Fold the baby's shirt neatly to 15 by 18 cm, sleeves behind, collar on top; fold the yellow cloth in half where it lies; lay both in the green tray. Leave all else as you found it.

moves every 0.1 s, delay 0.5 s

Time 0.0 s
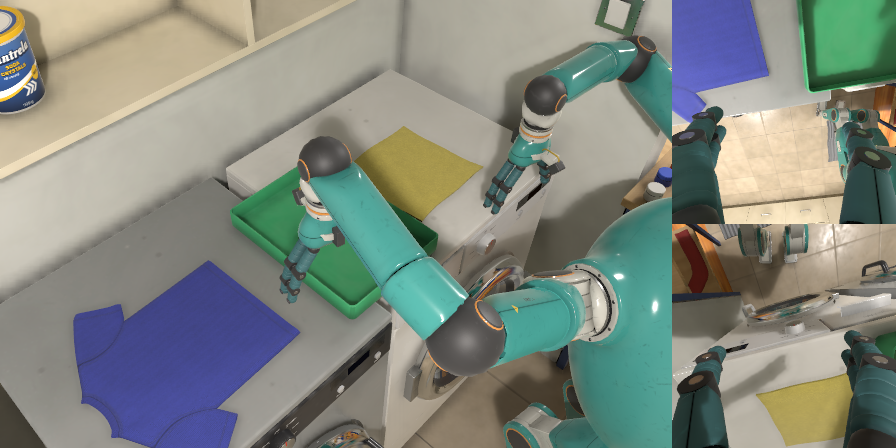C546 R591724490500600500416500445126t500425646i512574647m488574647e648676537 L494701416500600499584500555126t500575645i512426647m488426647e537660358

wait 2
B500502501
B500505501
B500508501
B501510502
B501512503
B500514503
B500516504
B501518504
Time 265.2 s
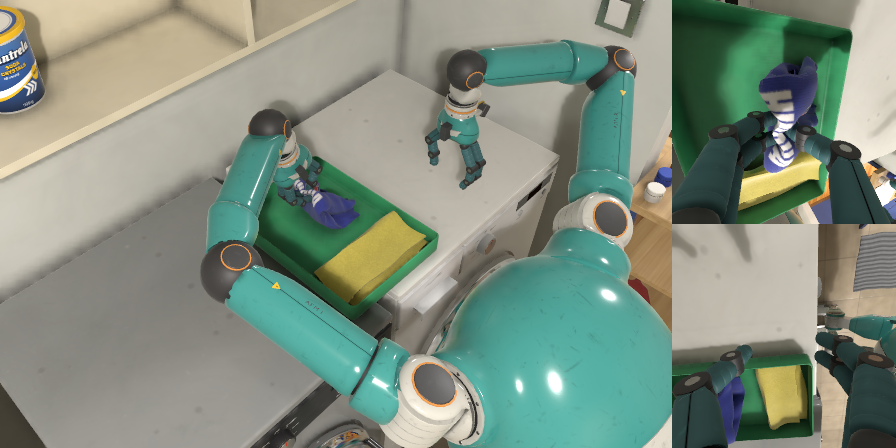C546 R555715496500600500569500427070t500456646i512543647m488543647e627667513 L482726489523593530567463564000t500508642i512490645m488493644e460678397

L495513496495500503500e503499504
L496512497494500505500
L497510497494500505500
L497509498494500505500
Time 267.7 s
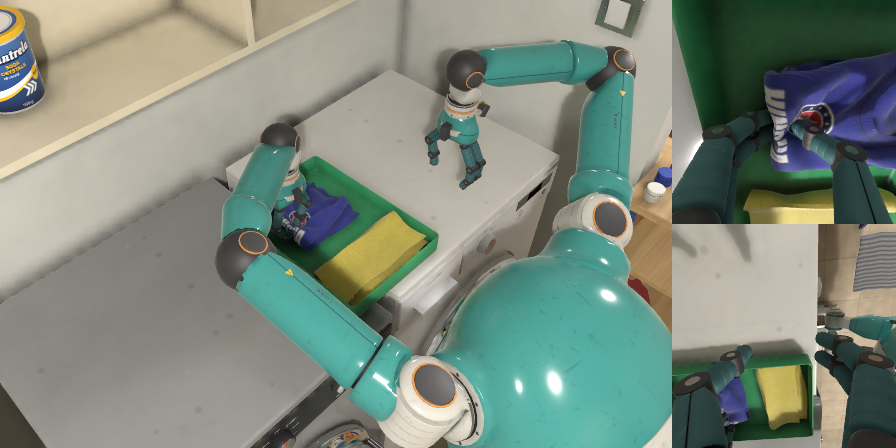C546 R555715496500600500569500427070t500456646i512543647m488543647e627668513 L473743481503600503571496571020t500519646i512482647m488482647e464680405

L498497498t500507499i500494500m500494500
L499495498t500503499
L499492499t500501500i500495500m500495500
L499490499t500498501
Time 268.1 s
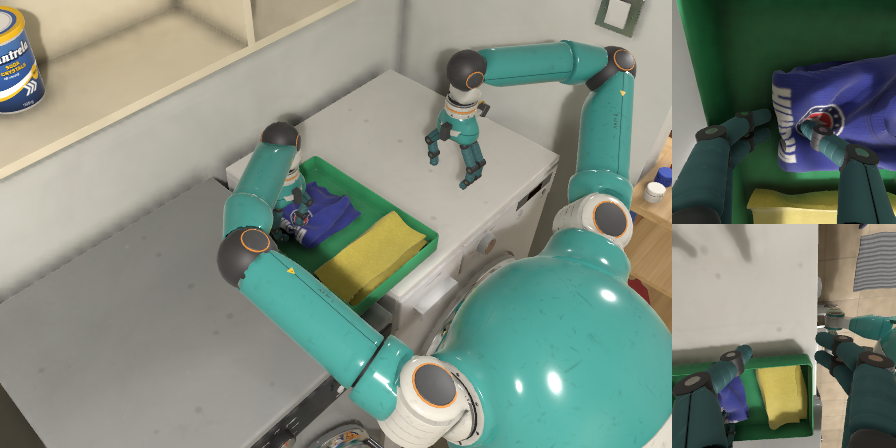C546 R555715496500600500569500427070t500456646i512543647m488543647e627668513 L472743480501600501571499571035t500529646i512477647m488477647e465679405

L499488499t500500501i500495500m500495500
L499486500
L500484500t500503500i500495500m500495500
L502483501
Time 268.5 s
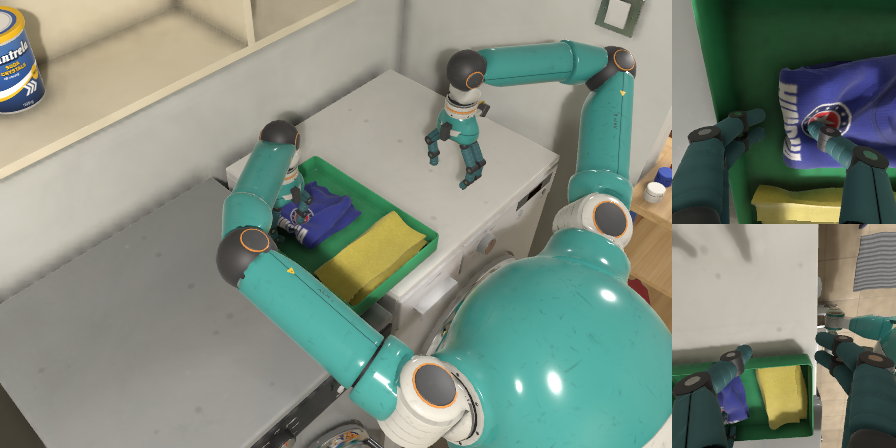C546 R555715496500600500569500427070t500456646i512543647m488543647e627668513 L472741480500600500571500571047t500536645i512471647m488471647e465679405

L502482501t500503500i500497500m500497500
L502483502t500504500i500496500m500496500
L502485502
L502488502t500504500i500496500m500496500
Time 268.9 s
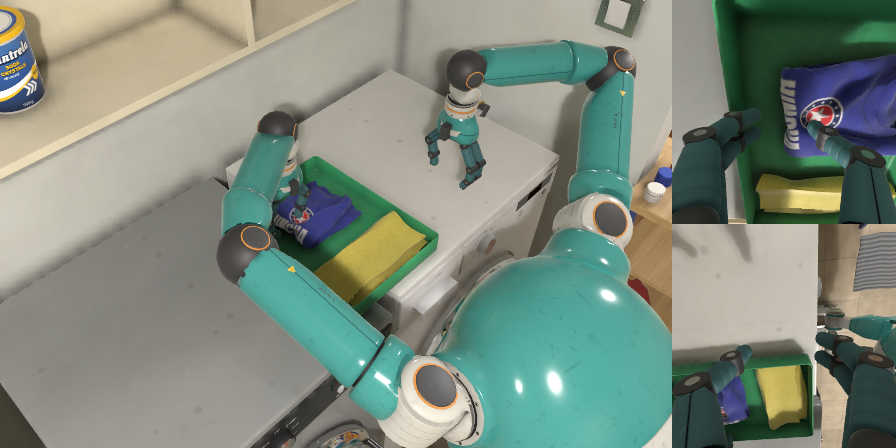C546 R555715496500600500569500427070t500456646i512543647m488543647e627668513 L471736479500600500571500571051t500535646i512466647m488466647e465676404

L502491501
L501495501
hold
hold
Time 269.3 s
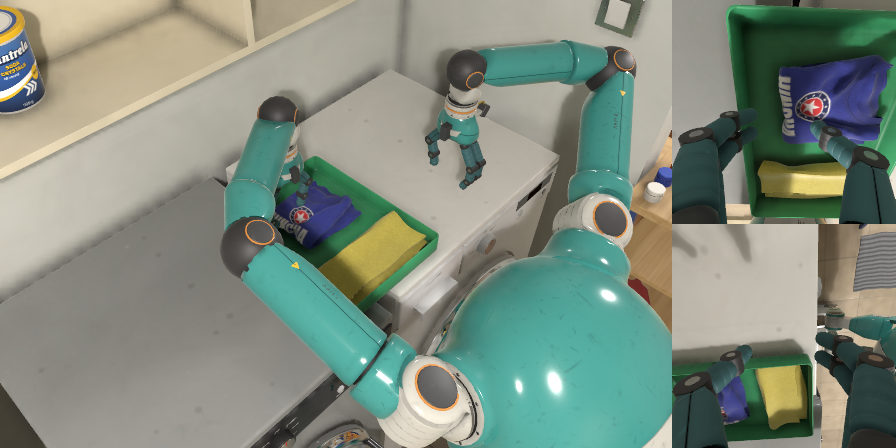C546 R555715496500600500569500427070t500456646i512543647m488543647e627668513 L472728480500600500571500571060t500539646i512462647m488462647e467673405

R494501501 L498497496t500501500i500499500m500499500
R488501501 L495493491t500502500i500498500m500497500
R483502501t500501500 L492491487
R481502501 L492490484t500503500i500497500m500497500
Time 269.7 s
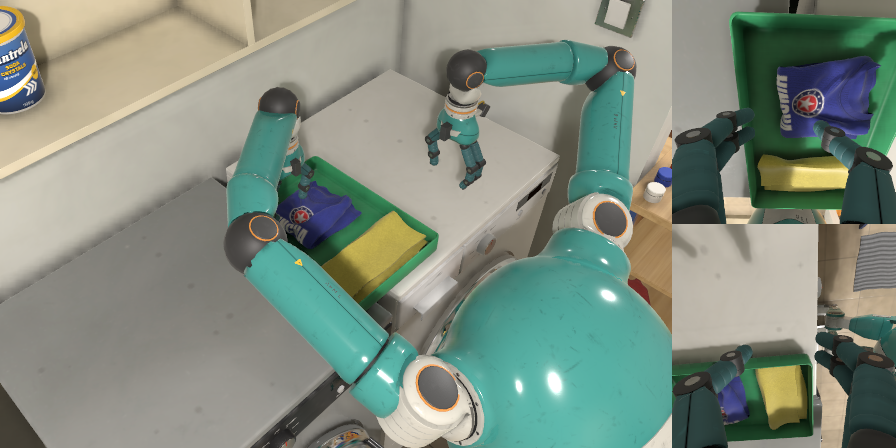C546 R555715496500600500569500427070t500456646i512543647m488543647e627668513 L473725481500600500571500571065t500542646i512459647m488459647e468672406

R479502501t500504499i500497499m500497499 L491489482i500497500e493490483
R476502501t500501500i500500499m500500499 L491489481t500504500i500496500m500496500
R474503500500499500500t500504500i500497500m500497500 L491491478
R472503499t500500501i500500501m500499500 L490492475t500504500i500496500m500496500
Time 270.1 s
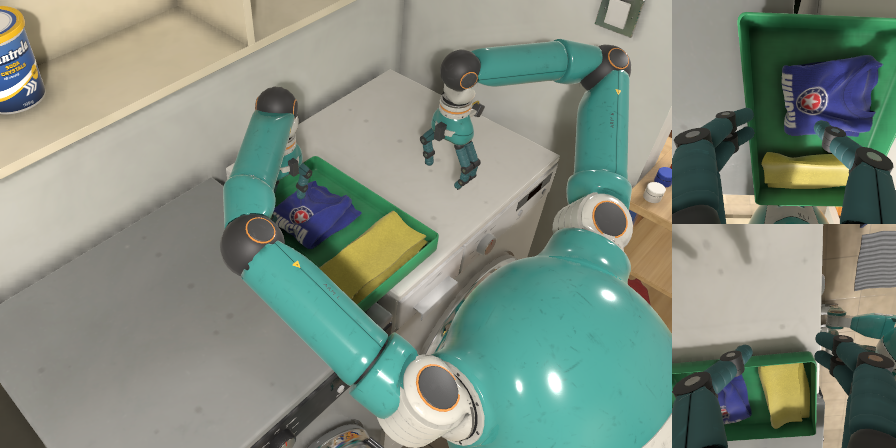C546 R553715497500600500569500427070t500456646i512543647m488543647e625667514 L472723479500600500571500571067t500543646i512459647m488459647e467671404

R470503499i500499500m500499500e471495498 L489493472t500504500i500496500m500496500
R468504499t500499500e470495497 L488494470t500504500i500496500m500496500
R467504498500499500500 L488495467t500505500i500495500m500495500
R466504497m500499500 L488496465t500503500m500497500
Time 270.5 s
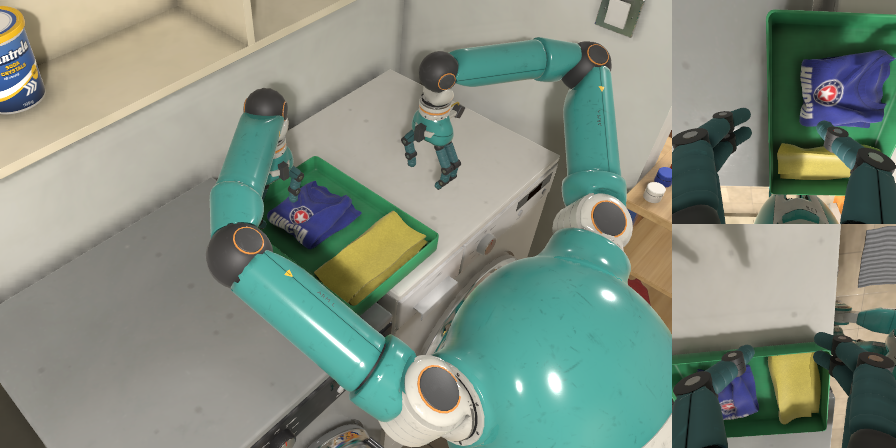C546 R542716497500600500569500427066t500458645i512541646m488541646e615666515 L467718470500600500571500571074t500546646i512455647m488455647e464667396

R465503496t500504500i500497500m500497500 L489496463t500505500i500495500m500495500
R464503495t500501500i500499500m500499500 L490496463t500503500i500497500m500497500
R464503494500499501500t500504500i500497500m500497500e466500490 L492496463t500506500i500494500m500494500
R464503494t500501500i500499500m500499500e467500488 L494497463t500503500i500497500m500497500
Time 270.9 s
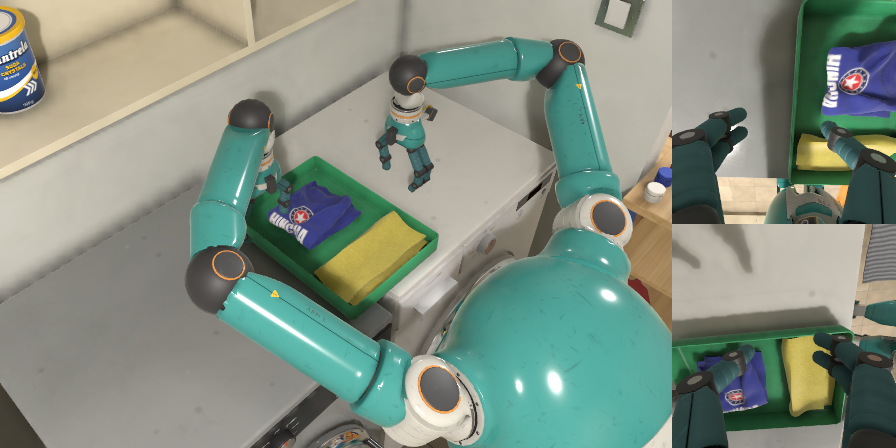C546 R528718496501600500569499428065t500458646i512540647m488540647e602664514 L463715457500600500571500571083t500551646i512451647m488450647e459666384

R465504494e467502487 L496497463t500506500i500494500m500494500
R466505494501499500500t500501500i500499500m500499500 L498497465t500503500i500497500m500497500
R468505493 L502496468t500507500i500493500m500493500
R470505493 L504496469t500503500i500497500m500497500
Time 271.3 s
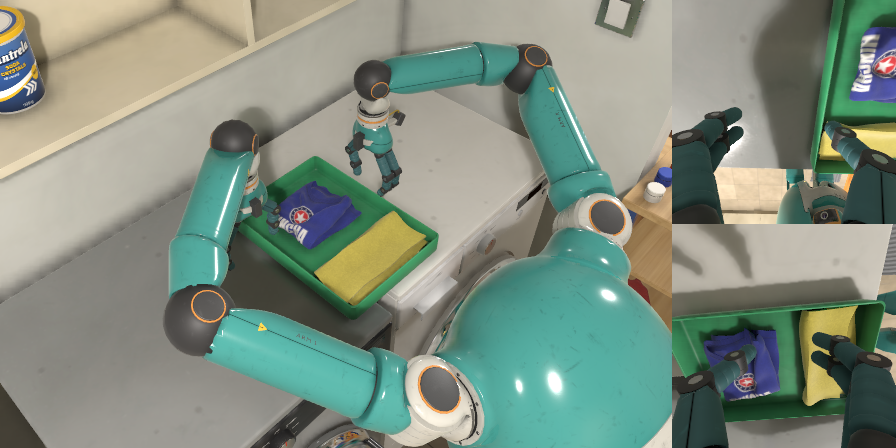C546 R513719494501600500570499429062t500460646i512539646m488539647e587665511 L458713441500600501571500571093t500556646i512446647m488446647e455666368

R472506493 L506496471t500507499i500493499m500493499
R474507492 L507497473t500503499i500497499m500497499
R476509493 L507498474t500506500i500493500m500493500
R479510494e481506486 L508497476t500502500i500498500m500498500
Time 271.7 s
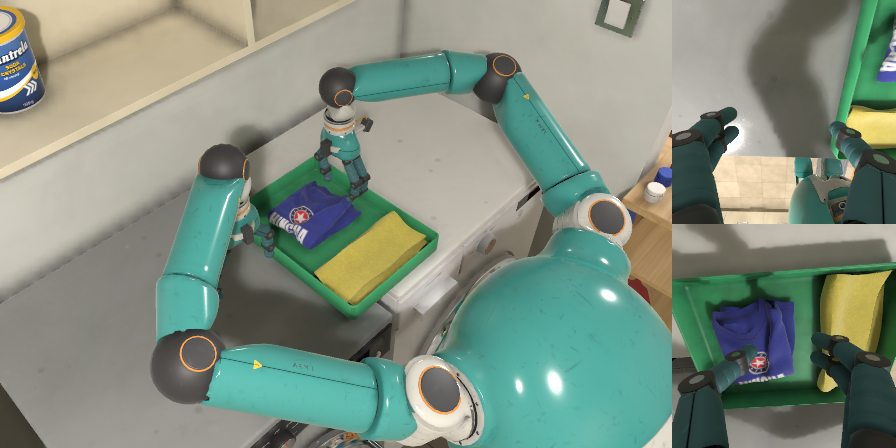C546 R497721491501600500571499430059t500462646i512538646m488537647e572666505 L457712425500600501571500571103t500561646i512440647m488440647e454667353

R482511494e484507488 L508497478t500505500i500494500m500494500
R484510494e486507489 L508498480t500502500i500498500m500498500
R486510495e488507490 L507499484t500505500i500495500m500495500
R489508496e490506492 L506499488
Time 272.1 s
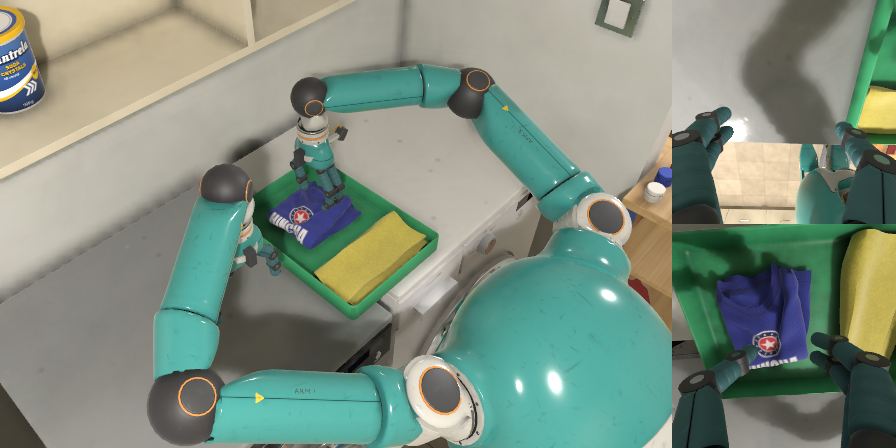C546 R485724488501600500571499430058t500462646i512537647m488537647e560670498 L460710412500600500571500571116t500567645i512434647m488434646e455669340

R494505498e495504496 L503499493
Re499501499
R500500500
hold
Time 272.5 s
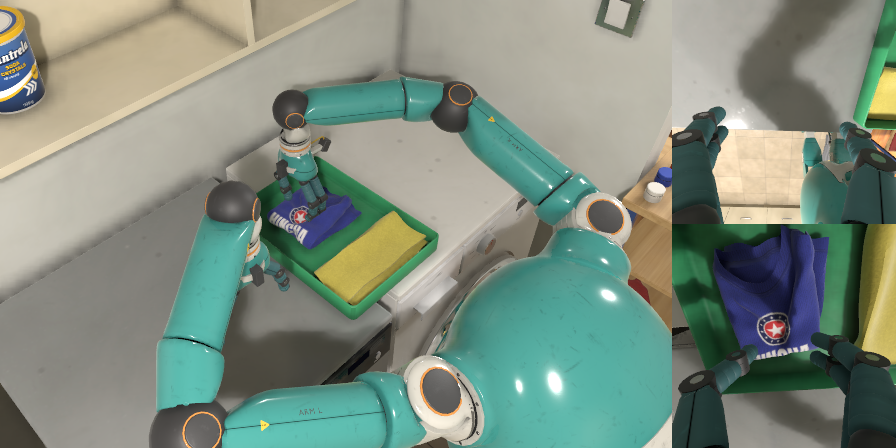C546 R477728485501600500571500430058t500462646i512537647m488537647e552673492 L463709403500600500571500571126t500572645i512428647m488428646e457671331

hold
hold
R500501500
R500503500499499500500
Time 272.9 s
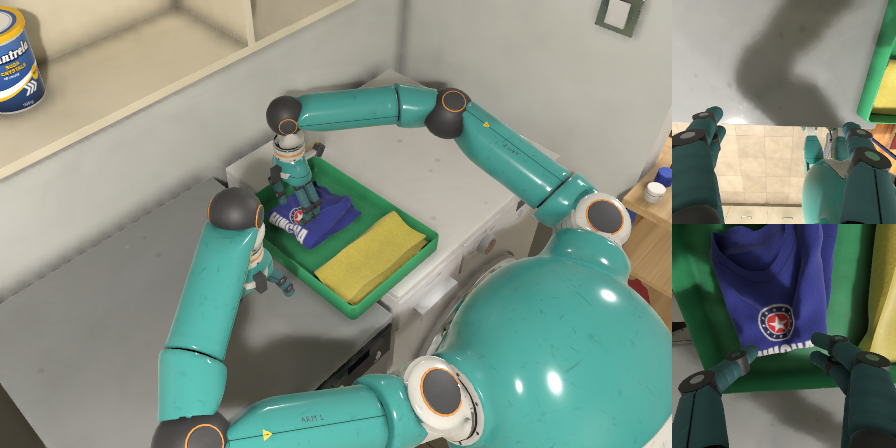C546 R475730485501600501571500430058t500462646i512537647m488537647e549675490 L465709400500600500571500571126t500575645i512426647m488426646e458672328

R500505500
R500506500
R500506500
R500506500
R500506499
R500505499
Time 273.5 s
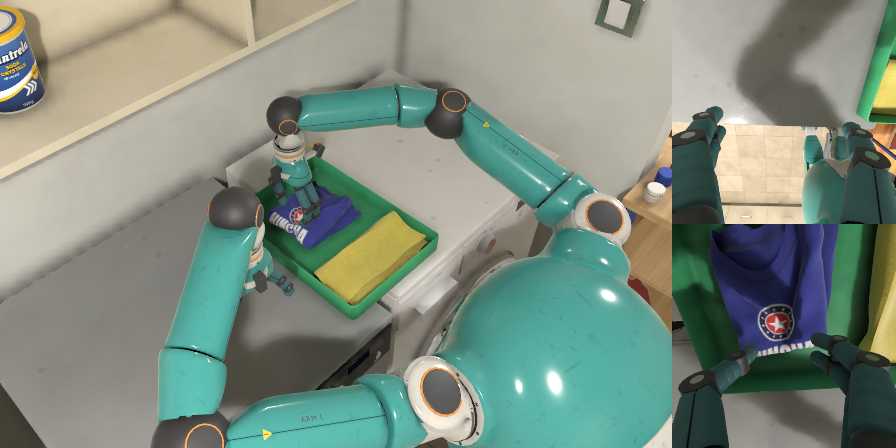C546 R475731484501600500572499430058t500462646i512537647m488537647e549675490 L465708400500600500571500571126t500575645i512426647m488426646e458672328

R500505500
R500506500
R500506500
R500506500
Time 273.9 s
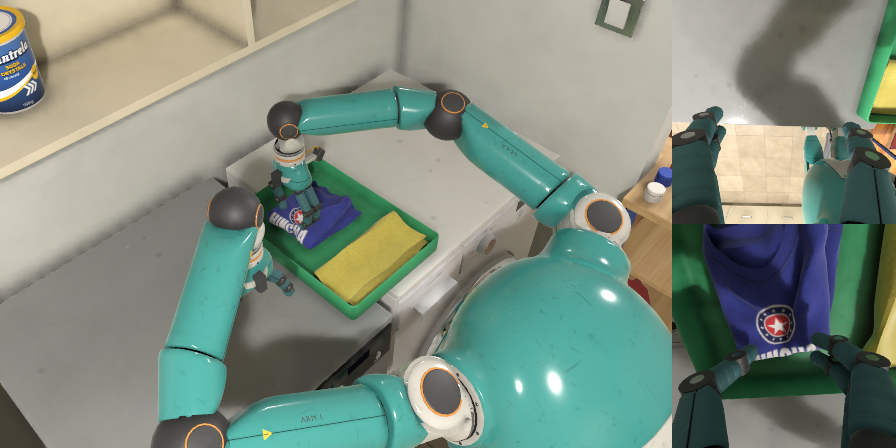C546 R475734484501600500572499430058t500462646i512537647m488537647e549676491 L465709400500600500571500571126t500575645i512426647m488426646e458672328

R500506500500500501500
R500505500
R500505500
R500505499
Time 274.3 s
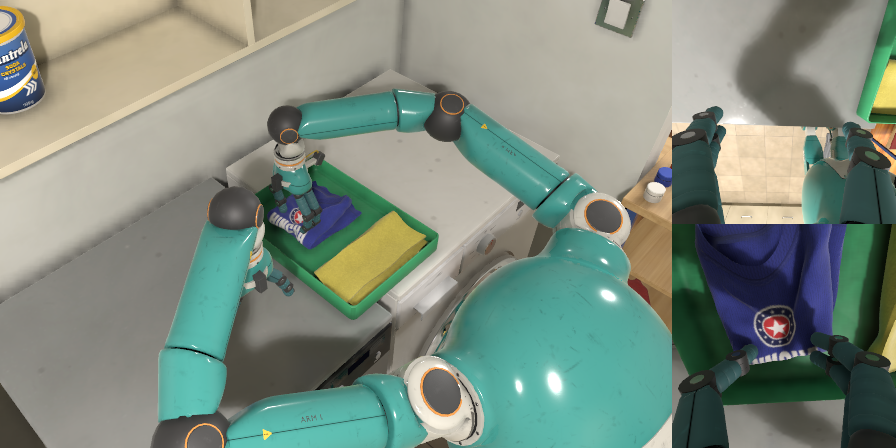C546 R475736484501600500572499430058t500462646i512537647m488537647e549678491 L465709400500600500571500571126t500575645i512426647m488426646e458672328

R500506499
R500506500
R500506500
R500505500
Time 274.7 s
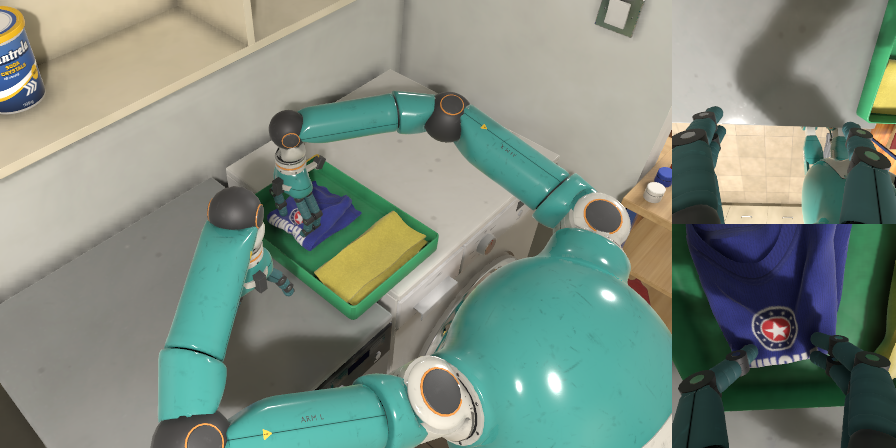C546 R475738484500600500572500430058t500462646i512537646m488537647e549679492 L465709400500600500571500571126t500575645i512426647m488426646e458672328

R500504500
R500503500e500498499
L500500500
R500500500
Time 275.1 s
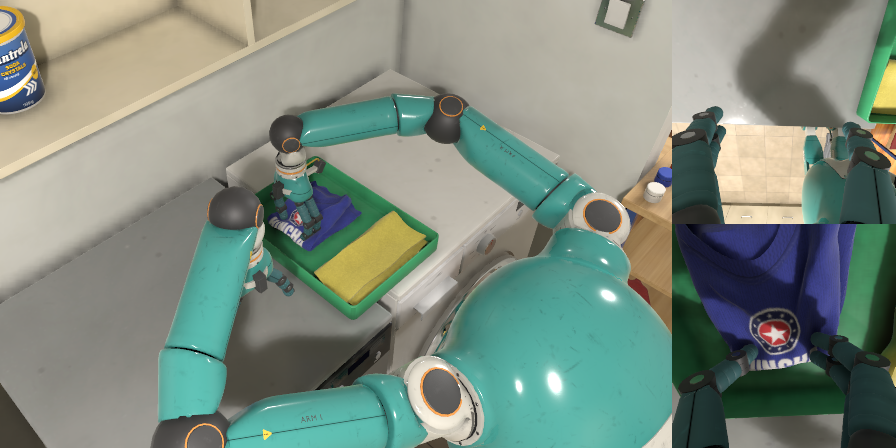C546 R475741484500600500572500431058t500462646i512537646m488537647e549680493 L465709400500600500571500571126t500575645i512426647m488426646e458672328

hold
Rt500499500
hold
hold
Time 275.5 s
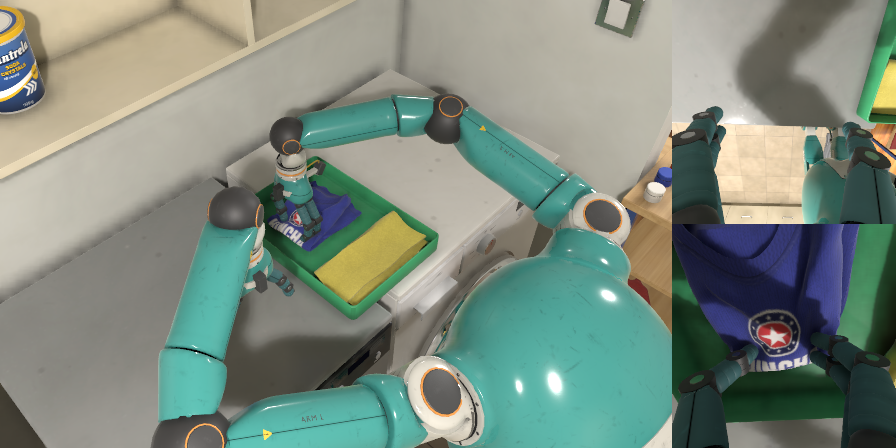C546 R475742484500600500572500430058t500462646i512537646m488537647e549680493 L465709400500600500571500571126t500575645i512426647m488426646e458672328

Ri500500501
Rt500498500i500503501m500503500
Rt500497500
R500502500i500503500m500503500
Rm500503500
Rt500496500i500505500m500505500
Rt500495500i500505500
Ri500505500m500504500
Rt500496500m500503500
Rt500495500i500505500m500505500
R501501500t500495500i500505500
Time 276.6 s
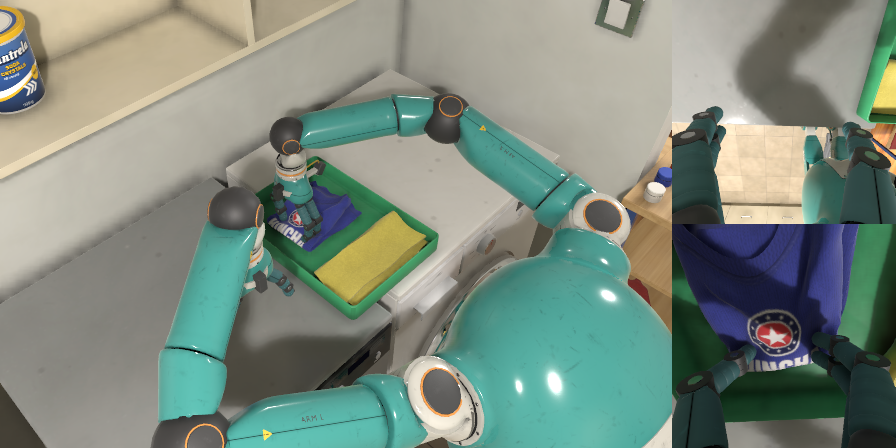C546 R475742484500600500572500431062t500460645i512539647m488539646e549680493 L465708400500600500571500571126t500575645i512426647m488426646e458672328

Ri500505500
R500500500
R500497500
R500493500t500502500i500499500m500499500
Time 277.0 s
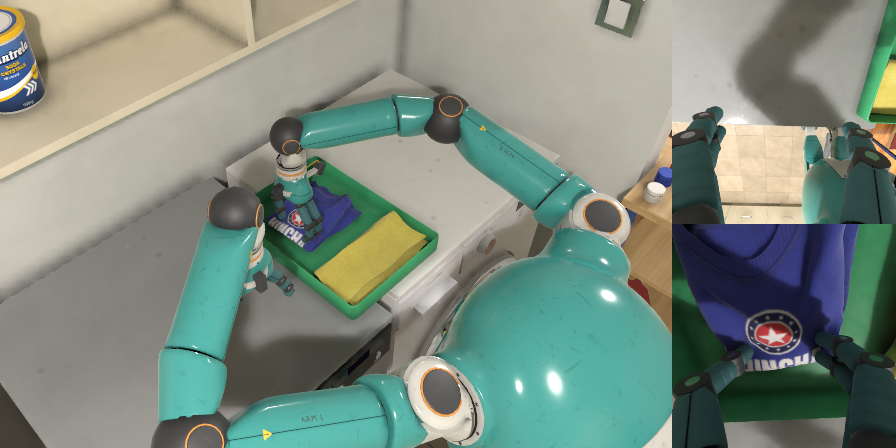C546 R475742484500600500572500430069t500456645i512542647m488543646e549680493 L465708400500600500571500571126t500575645i512426647m488426646e458672328

R501489501t500507500i500495500m500495500
R502486502t500512500i500491500m500491500
R503485503t500512499i500490499m500490500
R503488504t500495500i500503500m500502500
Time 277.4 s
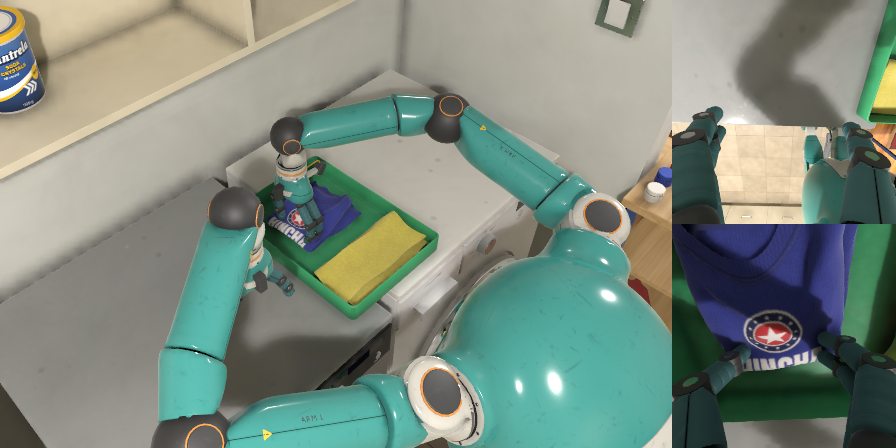C546 R475742484500600500572500430075t500454645i512545647m488546646e549680493 L465708400500600500571500571126t500575645i512426647m488426646e458672328

R504491506t500494500i500503500m500503500
R505493511t500493500i500505500m500504500
R506495516t500499500i500499500m500499500
R507497519t500501500i500499500
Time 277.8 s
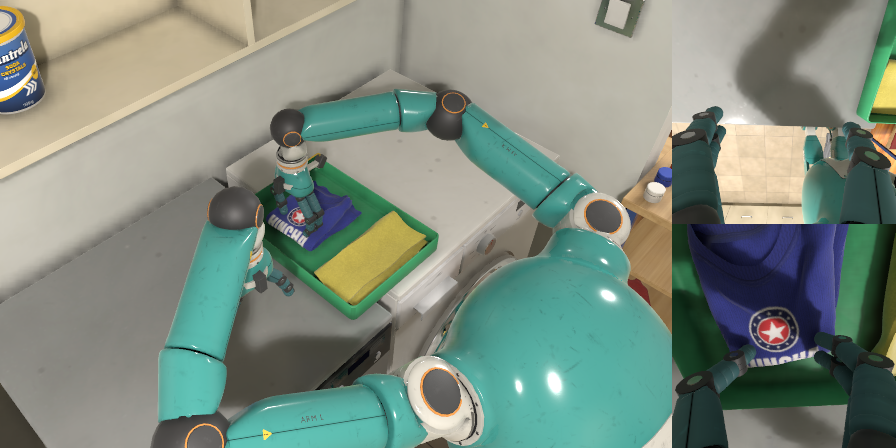C546 R476737484500600500572500431065t500460645i512541647m488542646e550678493 L465708400500600500571500571126t500575645i512426647m488426646e458672328

R508498520t500503500i500497500m500497500
R509498519t500504500
R509500516t500502500i500498500
R510501513t500505500i500496500m500496500
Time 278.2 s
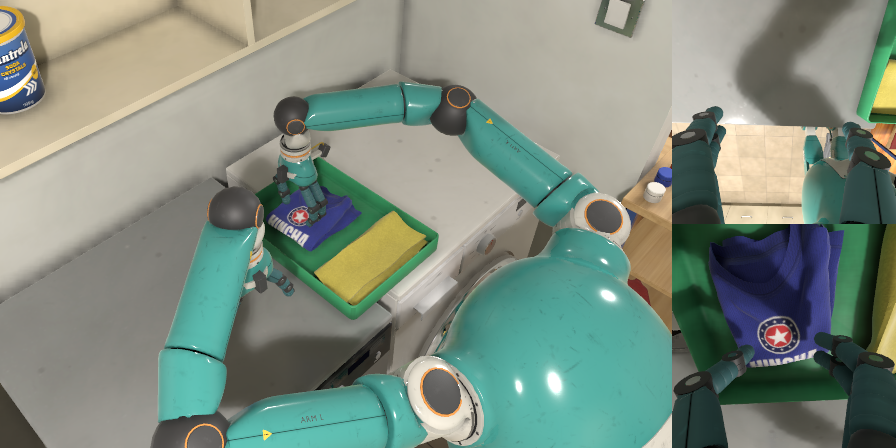C546 R478733488500600500572500430067t500458645i512541646m488541646e552676494 L465708400500600500571500571126t500575645i512426647m488426646e458672328

R510501511t500500501i500499500m500499500
R509501509t500499500e509497506
R508502507t500498500
R505501504
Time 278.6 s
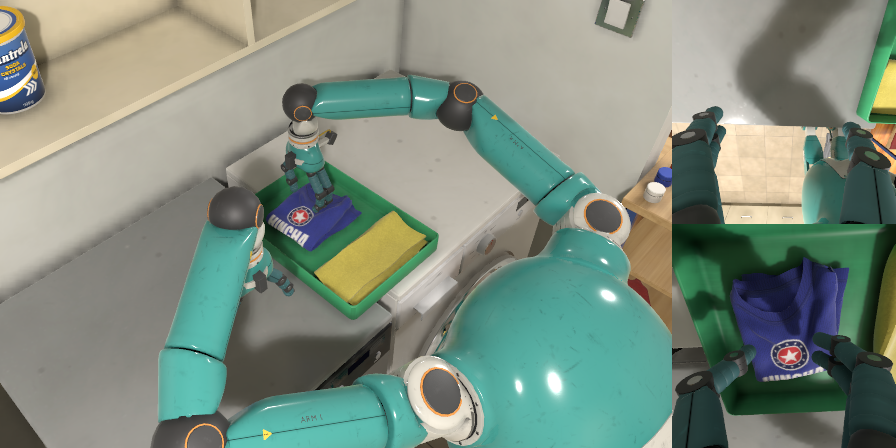C546 R481732496500600500572500430062t500460645i512539646m488539647e555676498 L465708400500600500571500571126t500575645i512426647m488426646e458672328

hold
hold
hold
R500502500
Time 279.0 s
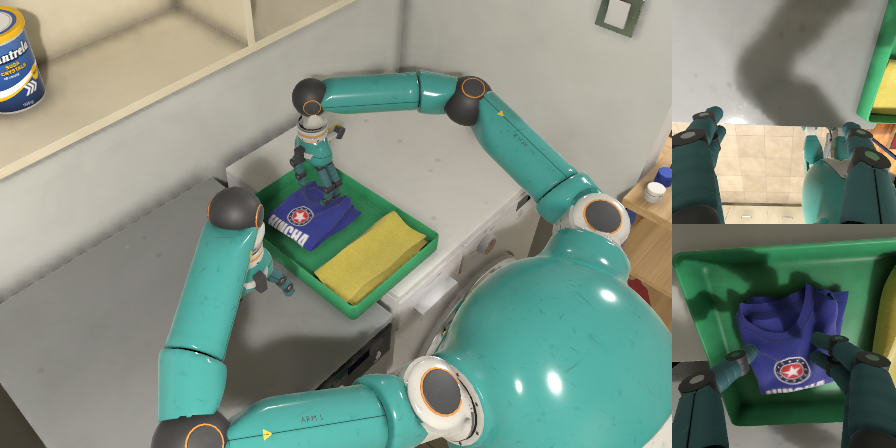C546 R485732501500600500572500430059t500462646i512537647m488537647e560676501 L465709400500600500571500571126t500575645i512426647m488426646e458672328

R501504500i500501500m500501500
R501505500
R501505500
R500505499t500499500i500501500m500501500
R500505500
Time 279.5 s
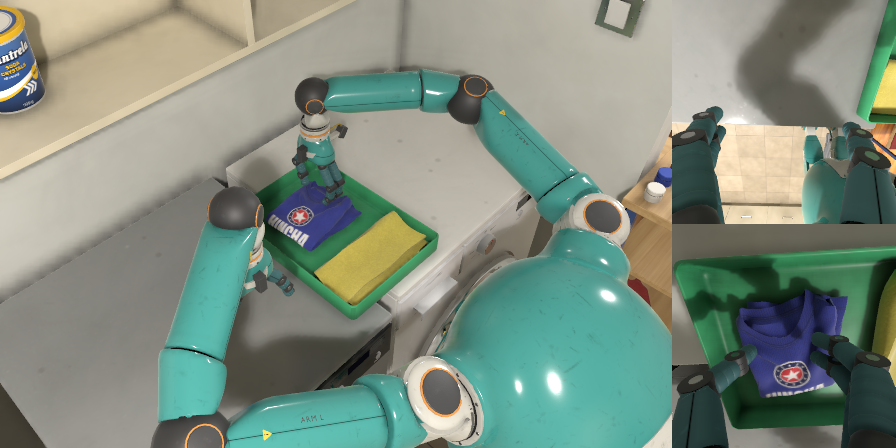C546 R486733502500600500572500430060t500461646i512538647m488537647e561676502 L465708400500600500571500571126t500575645i512426647m488426646e458672329

R500506500
R501506500t500499500i500501500m500501500
R501506499
R501505500
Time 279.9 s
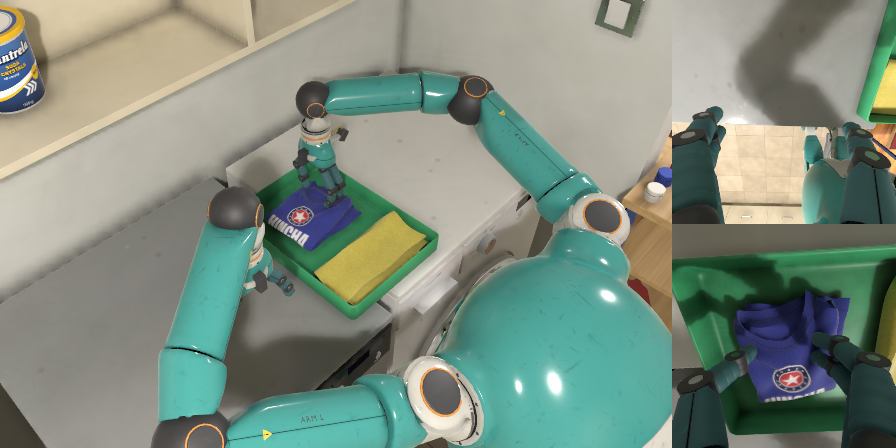C546 R487735502500600500572500430060t500461646i512538646m488538646e561677503 L465708400500600500571500571126t500575645i512426647m488426646e458672329

R501505500m500501500
R501506500
R500506500
R500505500
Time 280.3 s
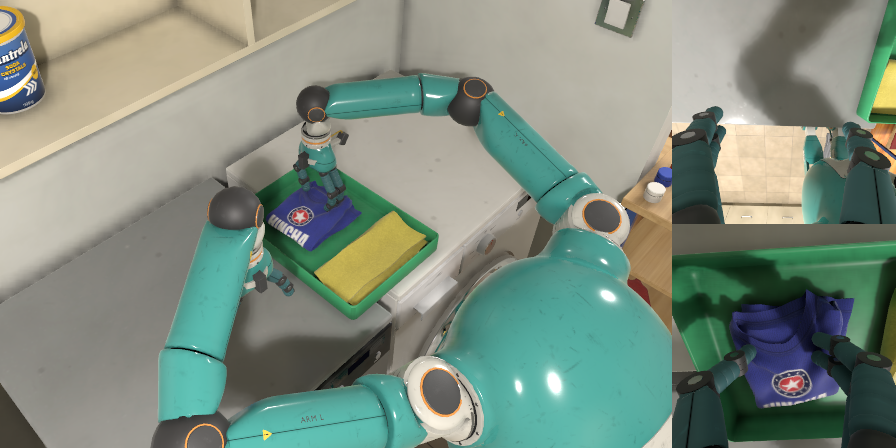C546 R487737502500600500572500430062t500460645i512539646m488539646e561678504 L465708400500600500571500571126t500575645i512426647m488426646e458672329

R500504499
hold
R500501500500500499500
hold
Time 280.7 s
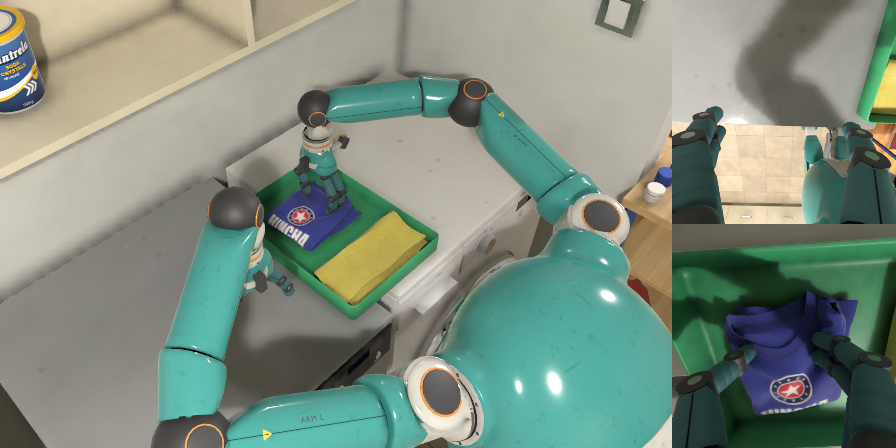C546 R487740502500600500572500431063t500460645i512539646m488539646e562679504 L465708400500600500571500571126t500575645i512426647m488426646e458672329

R500501500
hold
Rt500499500i500501500m500501500
R501501500t500497500i500504500m500504500
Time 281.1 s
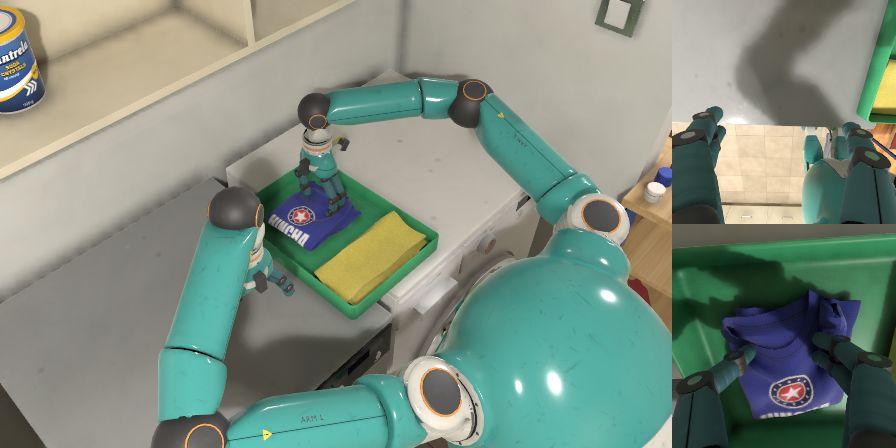C546 R487741502500600500572500430063t500460645i512539646m488539646e562680505 L465708400500600500571500571126t500575645i512426647m488426646e458672329

R501501499t500499500i500502500m500502500
R502500498t500495500i500507500m500507500
R502500498t500498500i500503500m500504501
R502500498t500492500i500509500m500510500
R502500498t500498500i500503500m500505500
R501500498t500495500i500505500m500510500
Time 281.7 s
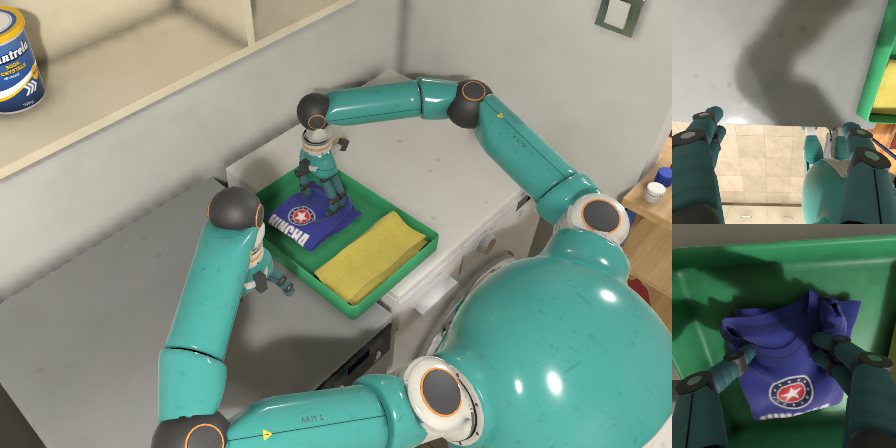C546 R487741502501600500572499431064t500459645i512540646m488540646e562680504 L465708400500600500571500571126t500575645i512426647m488426646e458672329

R501500498i500502500m500508500
R501500499
R501499500t500498500
R501496500m500501500
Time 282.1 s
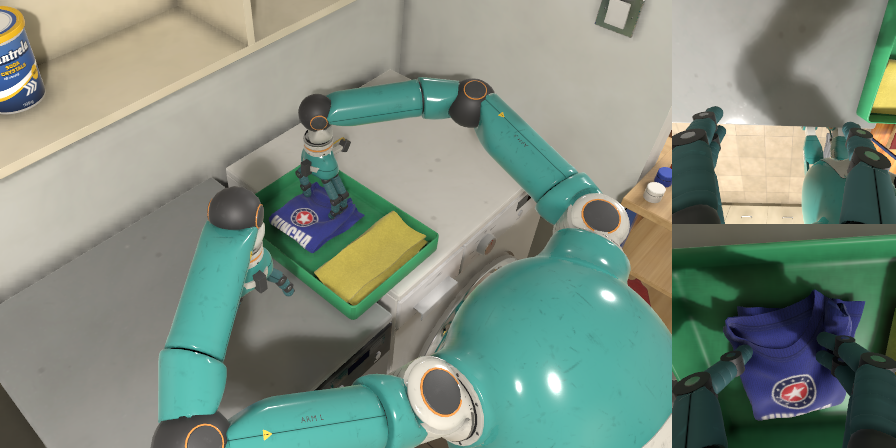C546 R488741501501600500572499430073t500455646i512545646m488545647e562680505 L465708400500600500571500571126t500575645i512426647m488426646e458672329

R500493500e501493498
R500490500t500501500i500499500m500501500
R500488500t500505500i500496500m500497500
R500487500t500510500i500492500m500493500
